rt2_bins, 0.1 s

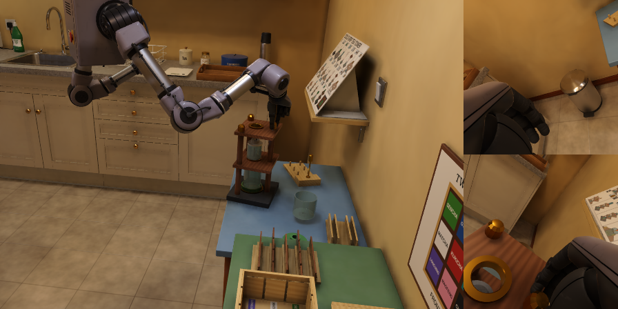R 545 -353 309, 0 1 -100, 72 69 1, 17, tips 14 29 124, 22 62 126, 5 61 125, -12 43 56, -28 40 51. L 346 284 250, 2 5 -100, -100 2 -2, 31, tips 15 -24 125, 23 -70 125, 5 -69 125, -11 -40 66, -27 -37 59. Base. Camera -260 -1505 792, 44 80 -40, 88 -46 5

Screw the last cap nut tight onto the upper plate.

0 127 128 128 127 129 91 248 128 128 128 128 128 128 128 128 128 128 128 128 128 128 128 128 128 128 128 128 128 173 128 128 128 128 128 128 128 128 128 128 128 128 128 128 128 128 128 128
